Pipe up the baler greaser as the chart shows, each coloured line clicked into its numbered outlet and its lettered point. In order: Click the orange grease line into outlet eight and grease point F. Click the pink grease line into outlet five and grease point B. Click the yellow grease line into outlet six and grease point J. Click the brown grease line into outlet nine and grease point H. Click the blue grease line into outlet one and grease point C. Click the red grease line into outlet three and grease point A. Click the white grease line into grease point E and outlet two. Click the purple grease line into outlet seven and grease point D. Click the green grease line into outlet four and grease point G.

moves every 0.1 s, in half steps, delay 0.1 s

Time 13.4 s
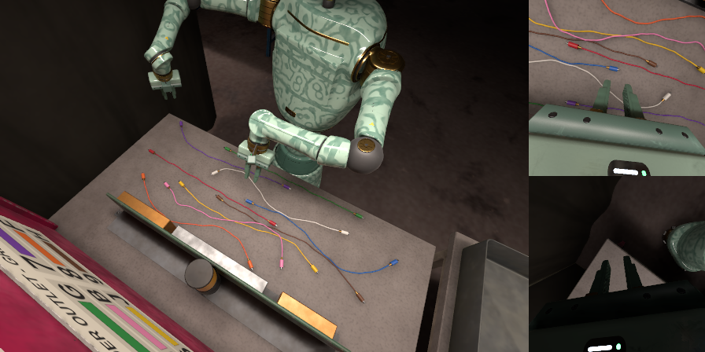C558 R402680453485597520594507534025e430604507 L493680353485594469410500543023e564617335

B527502527
B527502527
B527502528
B528502528
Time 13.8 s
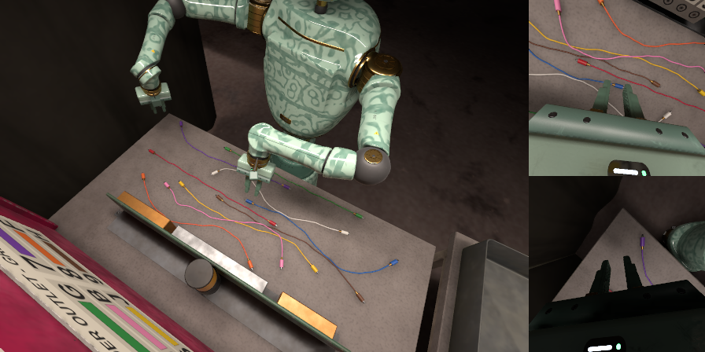C558 R396680435484597519591507541025e422604493 L494680341487594468407500537023e566617330

B528502527
B527502526
R501498502 B526502526
B525501525
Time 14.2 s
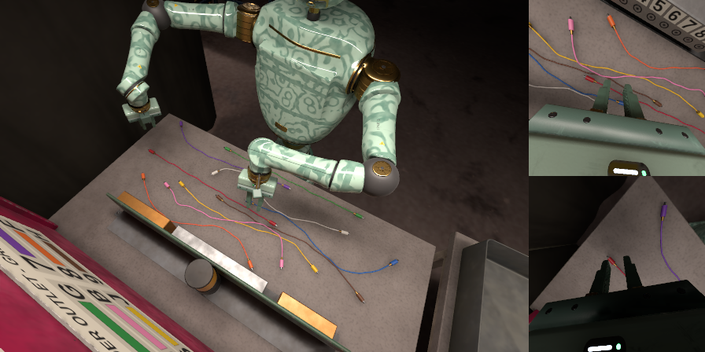C558 R391680413483597518588507548025e412604473 L496680327490594467404500529023e569617322

B523501524
B522501522
B521502521
B519501519
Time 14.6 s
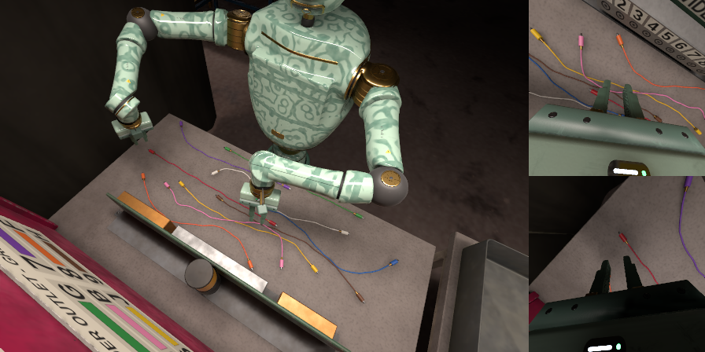C558 R388680394481597517584507554025e404604455 L499680316492594467403500522023e572617316

B517501517
B515501515
B513501513
B510500511
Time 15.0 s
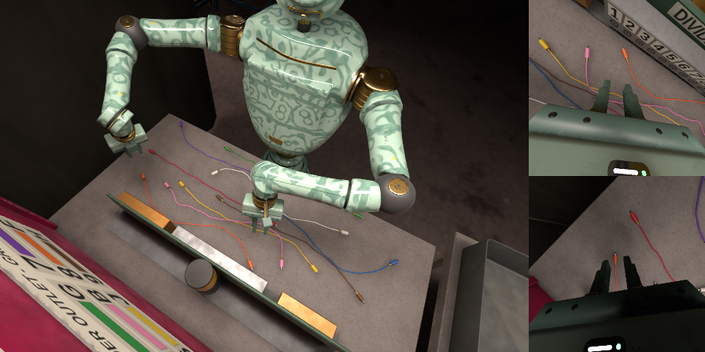C558 R387680381481597516581507558025e400604442 L501680308494594466402500518023e575617311

B508500508
B506500505
B503501503
hold
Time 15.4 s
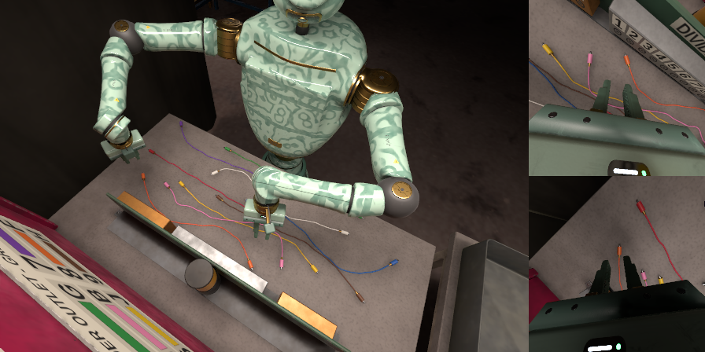C558 R387680375480597515580507559025e398604435 L502680305495594466401500515023e576617309

hold
hold
hold
hold
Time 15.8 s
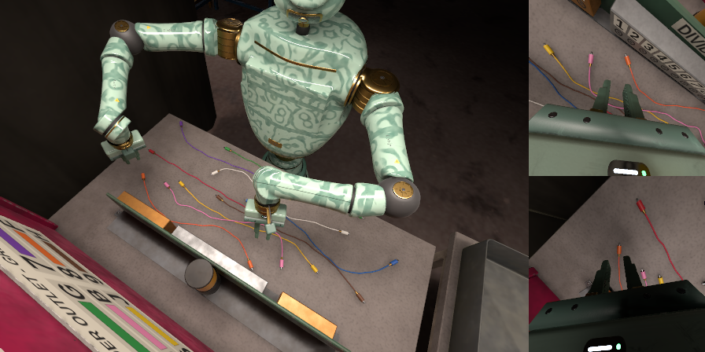C558 R387680375480597515580507560025e398604435 L503680305495594466401500515023e576617309

hold
hold
hold
R500508500500504500500 L495506491500498500500
R500516500500508500500 L490516480500494500500
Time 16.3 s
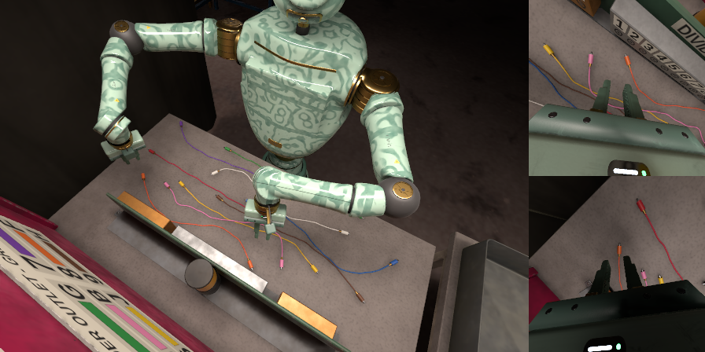C558 R387680375480597515580507559025e398604435 L503680305495594466401500515023e576617309

R502526499500516500500 L482528467500482500500
R502532499500524500500 L476534456500472500500e458508505
R502534499500526500500 L475536455500470500500e455508507
R500532500500524500500 L478530460500474500500
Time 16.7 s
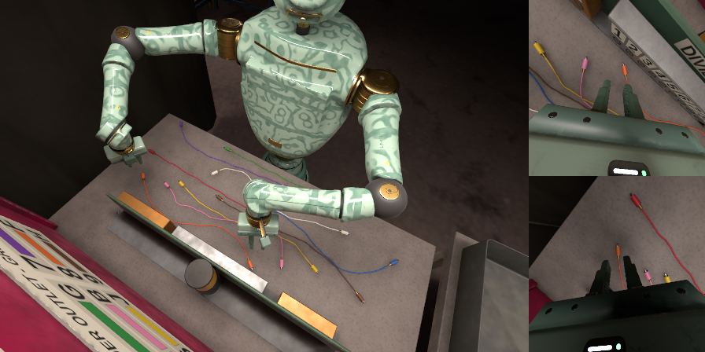C558 R387686375482597518587507548025e398607432 L498686297500594466400500501023e571619309

R501524502500516500500 L485524472500484500500
R501516502500508500500 L491514482498494501500
L496506490
R503502501
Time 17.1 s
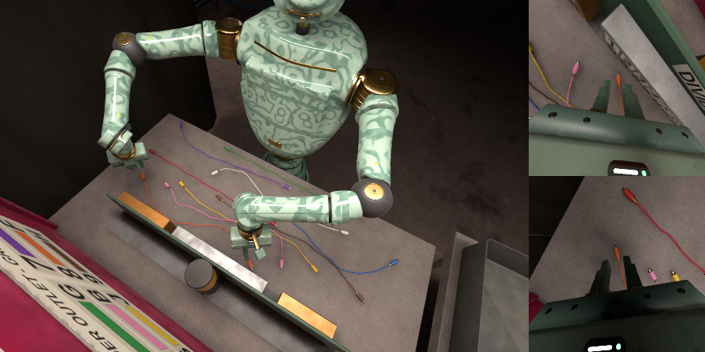C558 R387691375484597520592507539025e399610430 L495691291504594466400500491023e564622311

hold
hold
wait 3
R499498503
hold
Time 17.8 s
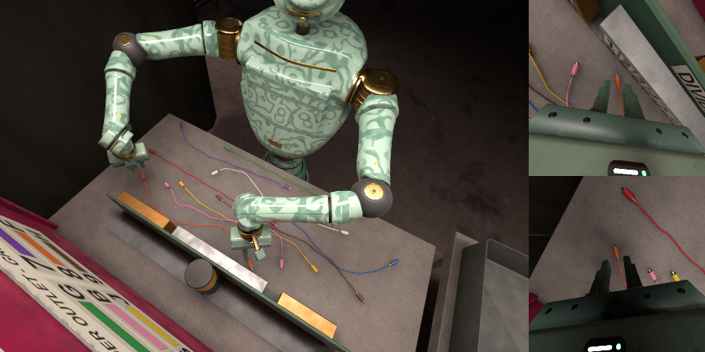C558 R387691375484597520592507539025e399610430 L495691291503594466400500491023e564622311

hold
hold
R498512501 L497512499500500500503
R496530500500502500500 L494528499
R492554502 L493550497e485520507
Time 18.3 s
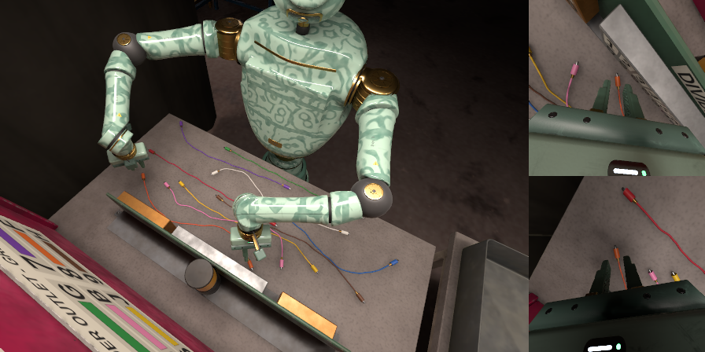C558 R387692375484597520592507539025e399611430 L495692291503594466400500491023e564623311

R489568502497502499500 L493562497500498500500e482524509
R492562502497502499500 L496558498e485526509
R496546500 L497542499
R500530500 L501528502
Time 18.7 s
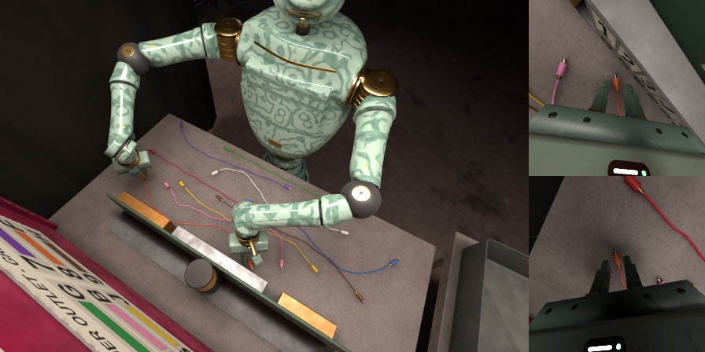C558 R385704375485597520593507537025e400618428 L494703290504594466401500490026e560628313

R500520500 L501520502
R500510500
L500502500
L500498500
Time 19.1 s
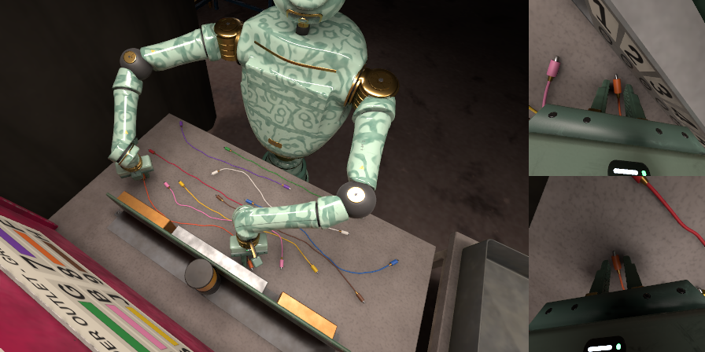C558 R385709375485597520593507537025e400620427 L494708290504594466401500490026e559631314

R501500502500500500476 L500498500498500501474
hold
L501500502500500500500
hold
